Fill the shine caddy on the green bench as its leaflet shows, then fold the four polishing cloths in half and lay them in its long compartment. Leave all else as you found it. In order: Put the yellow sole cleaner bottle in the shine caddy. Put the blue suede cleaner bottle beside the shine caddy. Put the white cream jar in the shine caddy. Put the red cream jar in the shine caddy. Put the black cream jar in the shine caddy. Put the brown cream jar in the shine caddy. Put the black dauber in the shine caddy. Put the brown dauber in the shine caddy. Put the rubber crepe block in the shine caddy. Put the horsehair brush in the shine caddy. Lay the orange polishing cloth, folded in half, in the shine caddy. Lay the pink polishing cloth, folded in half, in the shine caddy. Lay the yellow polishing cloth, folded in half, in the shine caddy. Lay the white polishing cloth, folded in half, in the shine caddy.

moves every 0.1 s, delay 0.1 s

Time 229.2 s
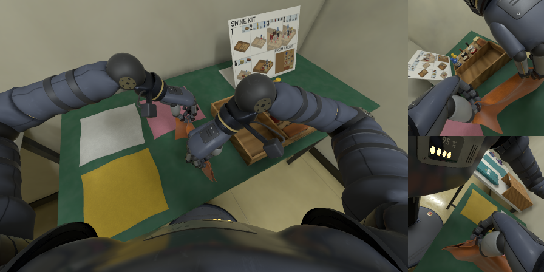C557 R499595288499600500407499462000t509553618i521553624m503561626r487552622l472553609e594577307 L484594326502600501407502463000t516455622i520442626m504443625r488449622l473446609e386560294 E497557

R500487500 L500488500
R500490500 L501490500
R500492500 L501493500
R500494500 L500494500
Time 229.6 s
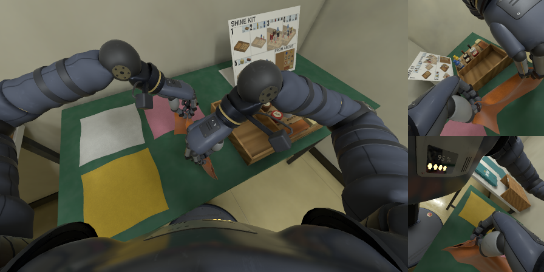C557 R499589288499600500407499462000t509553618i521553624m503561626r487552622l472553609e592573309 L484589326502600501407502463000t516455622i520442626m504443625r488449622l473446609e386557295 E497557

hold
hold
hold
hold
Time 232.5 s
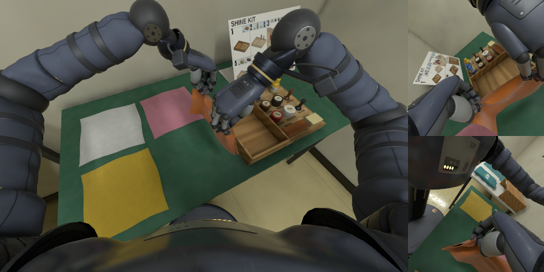C557 R517578305498600499410498456000t509553618i521553624m503561626r487552622l472553609e604568303 L500578342502600501410502456000t516455622i520442626m504443625r488449622l473446609e403551307 E497557

R524500512 L523500511
R524500511 L523500511
R524500512 L523500512
R524500512 L523500512
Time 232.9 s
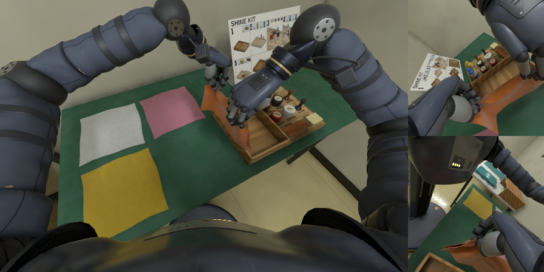C557 R528578311498600499410498456000t509553618i521553624m503561626r487552622l472553609e612568296 L511578348502600501410502456000t516455622i520442626m504443625r488449622l473446609e415550312 E497557

R524500512 L523500511
R523500512e513494488 L523500511
R523500512e511495489 L523500511
R523501511 L522502511
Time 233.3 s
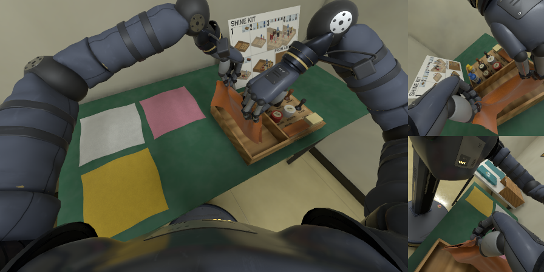C557 R537578315498600499410498456000t509553618i521553624m503561626r487552622l472553609e616567292 L520578352502600501410502456000t516455622i520442626m504443625r488449622l473446609e423549315 E497557

R522506510 L520506510
R519510510 L518511509
R515514508 L515515507
R511518506 L510518505
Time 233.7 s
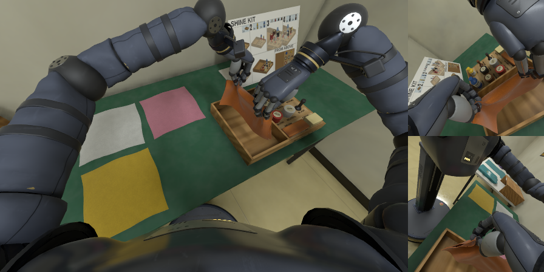C557 R546581320498600499410498456000t509553618i521553624m503561626r487552622l472553609e619567288 L528582356501600501410502456000t516455622i520442626m504443625r488449622l473446609e433550316 E497557

R506519503 L505519503
R502519501 L502518501
R500517500 L500516500
R499514499 L499514499
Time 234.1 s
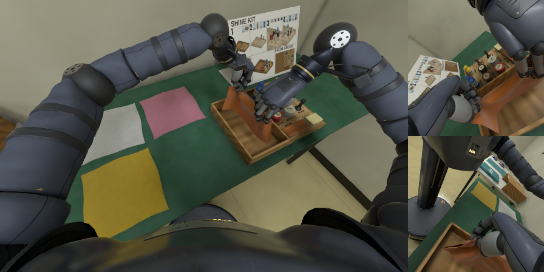C557 R549591321499600499410498456000t509553618i521553624m503561626r487552622l472553609e621570284 L531590357502600501410502456000t516455622i520442626m504443625r488449622l473446609e435555316 E497557

R499510499 L499510499e498501500
R499507500 L499507499e498500500
hold
hold
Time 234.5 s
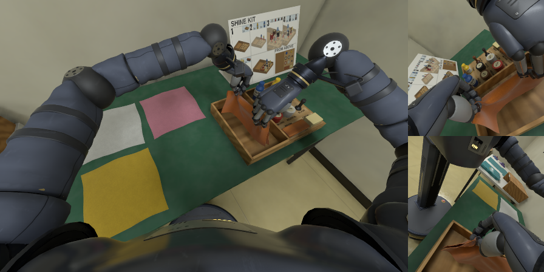C557 R549594321499600499410499456000t509553618i521553624m503561626r487552622l472553609e621571283 L530594357502600501410502456000t516455622i520442626m504443625r488449622l473446609e435556316 E497557

hold
R500500499
L500500500
hold
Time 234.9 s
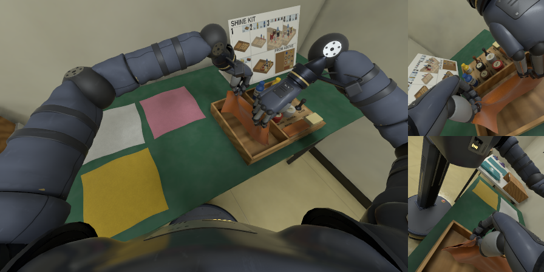C557 R549594321499600499410498456000t509553618i521553624m503561626r487552622l472553609e621571283 L530593357502600501410502456000t516455622i520442626m504443625r488449622l473446609e435556316 E497557

hold
hold
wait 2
R498500499 L498500499
R497500498 L497501498
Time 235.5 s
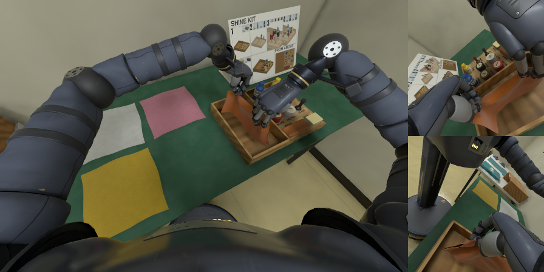C557 R549594321499600499410498456000t509553618i521553624m503561626r487552622l472553609e621571283 L530594357502600501410502456000t516455622i520442626m504443625r488449622l473446609e434556316 E497557

R495501497 L495501497
R493501497 L493501497
R491502496 L491502496
R490502495 L490502495
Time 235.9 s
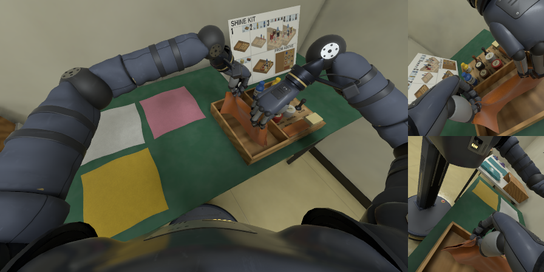C557 R546594319499600499410498456000t509553618i521553624m503561626r487552622l472553609e620572284 L528594356502600501410502456000t516455622i520442626m504443625r488449622l473446609e431557316 E497557

R489503494 L488503494
R488504494 L488504494
R491506496 L491506495
R495509498 L495509497
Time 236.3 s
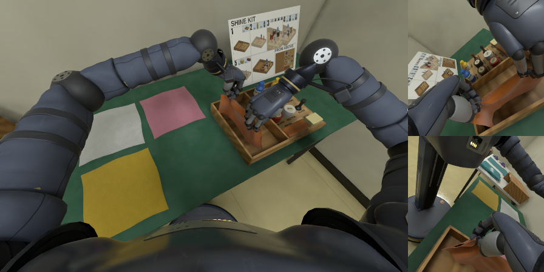C557 R541596317499600499410499456000t509553618i521553624m503561626r487552622l472553609e619574285 L523596353502600501410502456000t516455622i520442626m504443625r488449622l473446609e426558315 E497557

R501511500e503500496 L501511501
R505512502 L506512503
R509511504 L509511504501500499500
R511510505 L510510505501500498500
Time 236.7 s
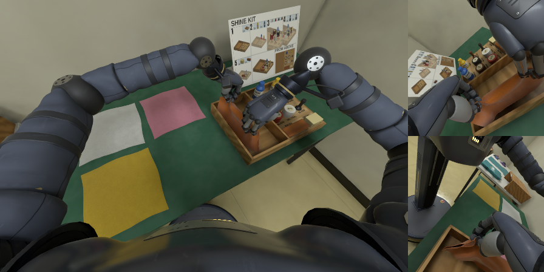C557 R542600317499600499410499456000t509553618i521553624m503561626r487552622l472553609e620574284 L524600354502600501410502456000t516455622i520442626m504443625r488449622l473446609e427560315 E497557

R511509506 L511509505501500498500
R511509506 L511509505501500497500
R511509505 L510510505502500497500
R511509505 L510510505502500496500
